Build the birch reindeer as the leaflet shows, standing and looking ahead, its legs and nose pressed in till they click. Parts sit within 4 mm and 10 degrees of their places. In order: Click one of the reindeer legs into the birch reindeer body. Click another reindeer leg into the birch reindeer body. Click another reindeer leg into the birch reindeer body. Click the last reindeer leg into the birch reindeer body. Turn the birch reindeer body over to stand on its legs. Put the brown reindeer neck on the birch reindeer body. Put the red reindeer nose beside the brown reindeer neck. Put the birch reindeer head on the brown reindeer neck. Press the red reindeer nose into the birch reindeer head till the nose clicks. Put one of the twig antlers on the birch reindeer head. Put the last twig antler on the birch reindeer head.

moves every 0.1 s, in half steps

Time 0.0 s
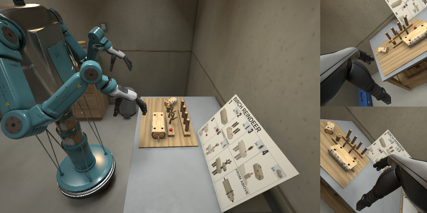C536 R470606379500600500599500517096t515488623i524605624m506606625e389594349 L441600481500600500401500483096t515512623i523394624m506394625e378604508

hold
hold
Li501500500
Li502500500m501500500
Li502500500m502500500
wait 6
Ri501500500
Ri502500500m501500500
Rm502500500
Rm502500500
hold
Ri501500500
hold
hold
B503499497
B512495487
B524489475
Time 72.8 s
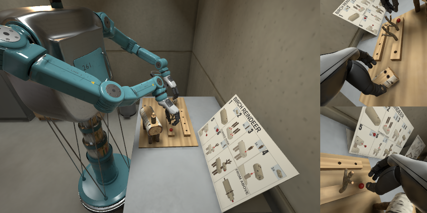C536 R518643410502600500574498433016t515533624i524564625m506564625e455581370 L520649481499600500428499569063t515492624i524414625m507414625e447578537

R499478498m500496501e507494490
Rt500503500i500499500m500499500
Rt500499500i500499500m500499500
Rt500498500i500501500m500501500
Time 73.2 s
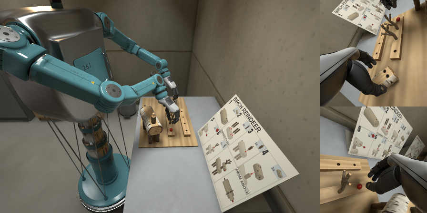C536 R518642410502600500574499432013t515533624i524561625m506561625e455580369 L520649481500600500428500569063t515492624i524414625m507414625e447579536

R500514500t500492500i500506500m500507500
R500534500t500490500i500510500m500510500
R498550501498500501500
R499556502498502501500t500495500
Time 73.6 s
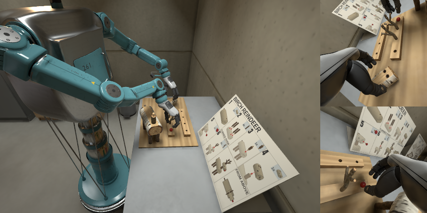C536 R518649410501600499574499432032t515524624i524571625m506571625e454582372 L520649481500600500428500569063t515492624i524414625m507414625e447579536

R501550502
R500540500
R500532500
R500526500
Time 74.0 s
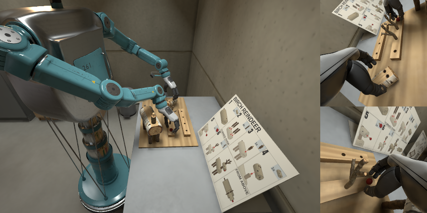C536 R518658410501600499573499432034t515522624i524571625m506571625e452583378 L520649481500600500428500569063t515492624i524414625m507414625e447579536

R500516500
hold
R500502500
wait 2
Rt500504500i500496500m500496500
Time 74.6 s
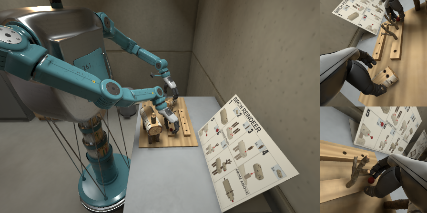C536 R518659410501600499573498432034t515522624i524571625m506571625e451584379 L520649481500600500428500569063t515492624i524414625m507414625e447579536

Rt500509500i500490500m500490500
Rt500502500i500498500m500499500
Rt501504499i499500499m500501499
Rt502508498i499499499m500501499
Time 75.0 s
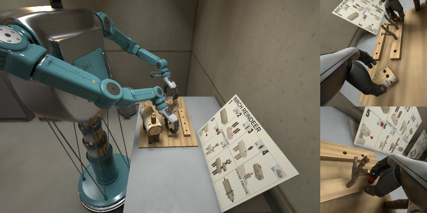C536 R518659410501600499573498432028t514525624i524567625m506567625e451584379 L520649481500600500428500569063t515492624i524414625m507414625e447579536

Rt502507498i499499499m500499499
Rt502508498i500498499
Rt502509498m500498499
Rt502510497i500498499
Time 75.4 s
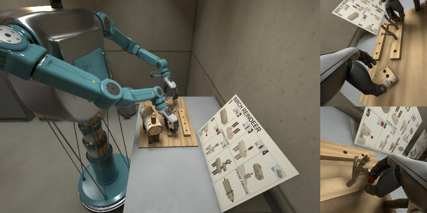C536 R517659411501600499573499432024t513527624i523565624m506566624e451584379 L520649481500600500428500569063t515492624i524414625m507414625e447579536

Rt503511497m500498499
hold
Ri500499500
hold
R500500500500500500500t503509498
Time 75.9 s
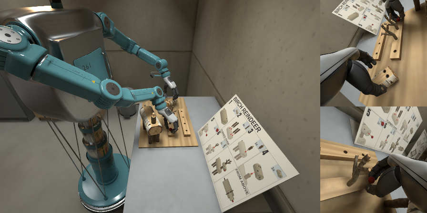C536 R517659411501600499573499432021t513528623i523564624m506564623e451584379 L520649481500600500428500569063t515492624i524414625m507414625e447579536

hold
R502500499
hold
hold
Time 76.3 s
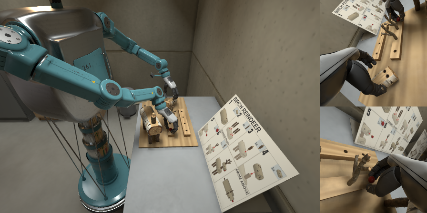C536 R517659411501600499573499432020t513530623i524564624m506565623e451584379 L520649481500600500428500569063t515492624i524414625m507414625e447579536

R504496499
R504494499t503506498i499500500
R508494498499500498500t502496502i500503502m500503503
R507498496498500499500
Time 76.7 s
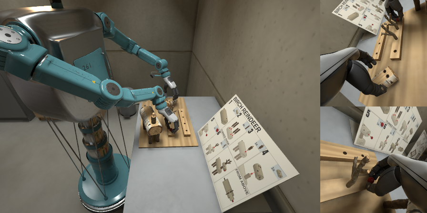C536 R518659410501600499573498432021t515530623i523566625m506566625e451584379 L520649481500600500428500569063t515492624i524414625m507414625e447579536

Rm500502501
R502502499t500498500
hold
hold
R498500501t500501500i500498500m500499500
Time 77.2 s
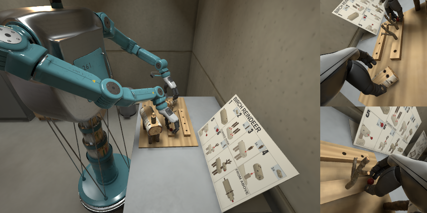C536 R518659410501600498573498432026t515526624i524567626m506567625e451583380 L520649481500600500428500569063t515492624i524414625m507414625e447579536

R497500503t500505500i500494499m500496500
Ri500494499m500496500
Rt500504500i500494500m500495500
Rt500504500m500495500
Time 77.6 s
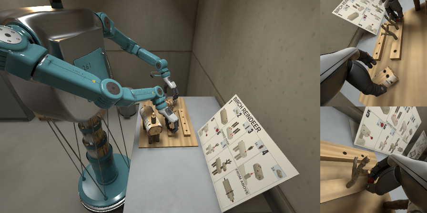C536 R518659410501600498573498432016t515531624i524561625m506563625e451583380 L520649481500600500428500569063t515492624i524414625m507414625e447579536

Rt500501500i500501500m500499500
Rt500506498i500499499m500499499
Rt501511496i499496498m500496497
Rt501513496i499494498m499494497
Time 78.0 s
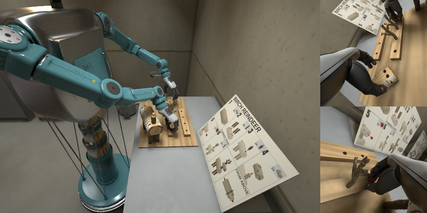C536 R518659410501600498573498432013t516534624i524560625m507562625e451583380 L520649481500600500428500569063t515492624i524414625m507414625e447579536

Rt501511497
Rm500494498
R500494500 L500502500
R500484500t500511497m500494498 L500506500
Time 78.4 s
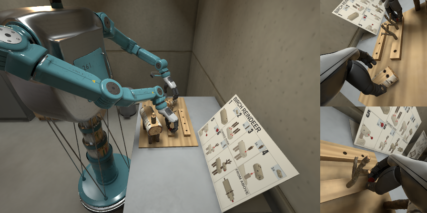C536 R518658411501600498573498432011t516534624i524560625m506561625e451583379 L520649481500600500428500569063t515492624i524414625m507414625e447579536

R499474498 L500506500
R499470498 L501504502499500498500
R500462500
R500448500
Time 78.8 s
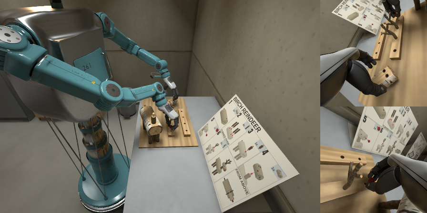C536 R518652410501600498573498432011t516534624i524560625m506562625e452583375 L520650481500600500428500569063t515492624i524414625m507414625e447580536

R501434498504498499500e520482455
R500428492512496497500e525476435
R498434484520494496500e516482416
R495448474528490496500
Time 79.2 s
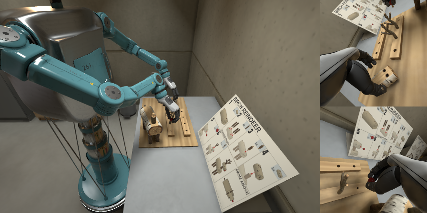C536 R518638409504600506575501434011t516534624i524560625m506562625e456579362 L520650481500600500428500569063t515492624i524414625m507414625e447579536

R492460465534488496500 L499500498
R493466460536488496500
R492470459537488498500
R492472459537488498500
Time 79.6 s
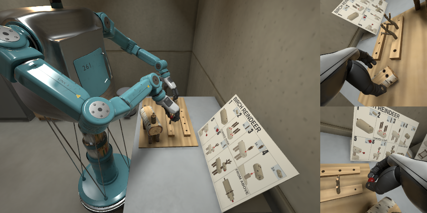C536 R516630402505595531581515443011t516534624i524560625m506561625e452581341 L520650481500600500428500569063t515492624i524414625m507414625e447580536

R492472457537488498500
R493474454537488498500
R493476454535488500500
R493476454535486500500
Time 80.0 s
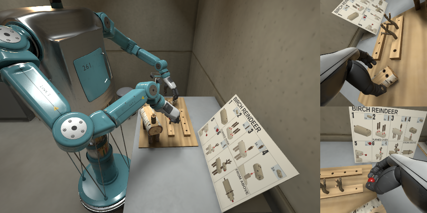C536 R514624394502583555586527456011t516534624i524560625m506561625e442581324 L520650481500600500428500569063t515492624i524414625m507414625e447580536

R491478455537486500500
R491478455537488500500
R493478454536488502500
R493480454537488504500
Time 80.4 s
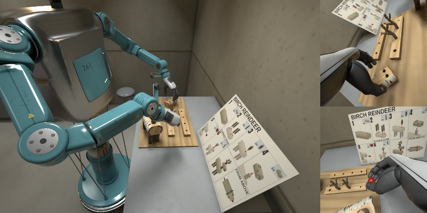C536 R512619385496566575589537473011t516534624i524560625m506561625e433579313 L520650481500600500428500569063t515492624i524414625m507414625e447580536

R495480454537488504500
R493482454537488504500
R493482454535488507500
R494480456535488507500
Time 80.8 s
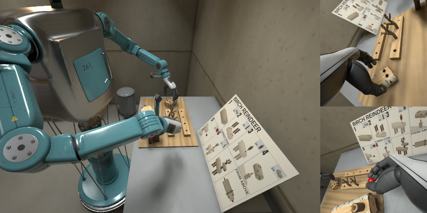C536 R511614376487545589589545491011t516534624i524560625m506561625e428577308 L520650481500600500428500569063t515492624i524414625m507414625e447580536

R494480458537488506500
R492482459537486506500t499511496i499494498
R492484459536486508500
R492484459534488509500
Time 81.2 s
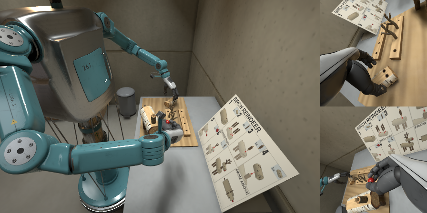C536 R509609367477520595587549511011t515534624i524559625m506561625e427580310 L520650481500600500428500569063t515492624i524414625m507414625e447580536

R494486464529490508500
R494488473523492506500
R498492484516494504500
R498496492
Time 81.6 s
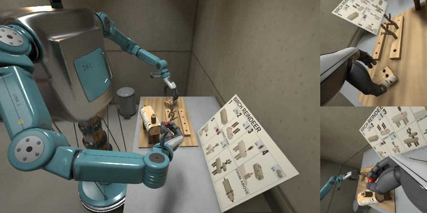C536 R508606361471502596583550524011t515534624i524559624m506561625e430581313 L520650481500600500428500569063t515492624i524414625m507414625e447580536

hold
R500500500
hold
L500502500
L502518499
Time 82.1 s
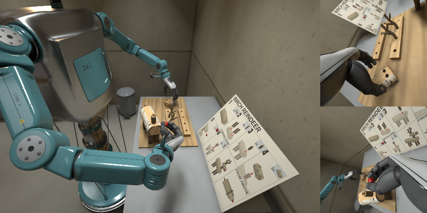C536 R508605361470501596583550525011t515534624i524559624m506561625e430581313 L520650481500600500428500569063t515492624i524414625m507414625e447580536

L502536499501498502500
L501544498
L501544498
L500536500
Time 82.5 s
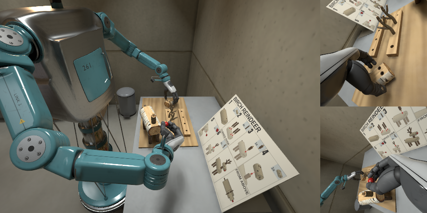C536 R508605361470501596583550525011t515534624i524559624m506561625e430581313 L520658481499600500427499568063t515492624i524414625m507414625e447584532

L500526500
L500514500
L500506500
hold
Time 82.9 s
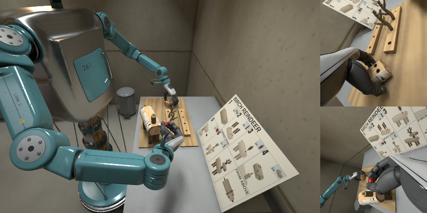C536 R508605361470501596583550525011t515534624i524559624m506561625e430581313 L520662481500600500427500568063t515492624i524414625m507414625e447585531

hold
Rt501514495m500492497 Lt500495500i499504500m500503500
Rt501517494i499493498m500491496 Lt500493500i499509500m500508500
Rm500490496 Li500511500m500511500
Rt501517494i498492497 Lt500495500i500505500m500505500
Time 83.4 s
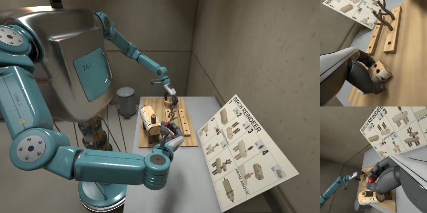C536 R508605361470501596583550525010t515534624i524558625m507561625e430581313 L520662481500600500427500568048t515486624i524423625m507423625e447585531

Lt500496500i500504500m500504500
Lt500498500i500501500m500501500
Lt500490499i500505499m500505499
Lt501482498i499509499m499508498
L500498500t501480497i499510499m499510498
L500486500t501479496i499512498m500511497
